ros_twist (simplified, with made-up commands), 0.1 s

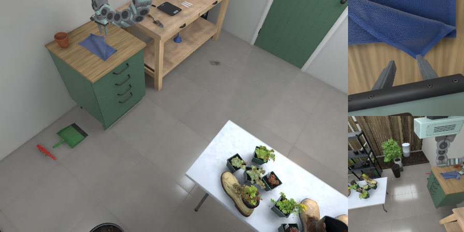R 598 3 963, -1 0 -100, 98 18 -1, 50. Base. Camera -885 1018 2268, 30 -47 -83, -78 -63 7

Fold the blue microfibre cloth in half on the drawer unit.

twist: {linear: {x: 0.066, y: -0.046, z: -0.003}, angular: {x: 0.01, y: 0.03, z: -0.23}}
gripper: {position: 0.050}
cmd_vel: {linear: {x: 0.000, y: 0.000}, angular: {z: 0.00}}
